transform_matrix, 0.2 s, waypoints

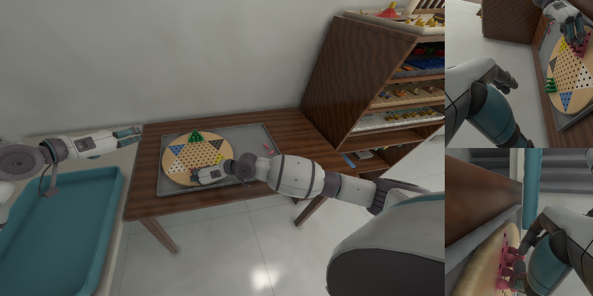R 645 -140 52, 82 17 -54, -15 99 8, 2, tips 26 42 133, 27 74 135, 8 56 78. L 730 112 266, 72 -24 -66, 12 97 -22, 119, tips 21 14 152, 30 -130 154, 6 -130 154. Base. Camera 187 -35 685, 62 -30 -72, -44 -90 0
right matrix: -0.551 -0.148 0.821 0.645 -0.012 0.986 0.169 -0.140 -0.834 0.083 -0.545 0.052; gripper: 0.002; thumb: 0.026 0.042 0.133; index: 0.027 0.074 0.135; middle: 0.008 0.056 0.078
left matrix: -0.687 0.121 0.716 0.730 -0.076 0.969 -0.236 0.112 -0.722 -0.216 -0.657 0.266; gripper: 0.119; thumb: 0.021 0.014 0.152; index: 0.030 -0.130 0.154; middle: 0.006 -0.130 0.154
base: 0.000 0.000 0.000

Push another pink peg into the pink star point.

right matrix: -0.550 -0.148 0.822 0.645 -0.012 0.986 0.169 -0.140 -0.835 0.083 -0.544 0.052; gripper: 0.008; thumb: 0.025 0.038 0.133; index: 0.026 0.078 0.135; middle: 0.008 0.055 0.084
left thumb: 0.021 0.013 0.152
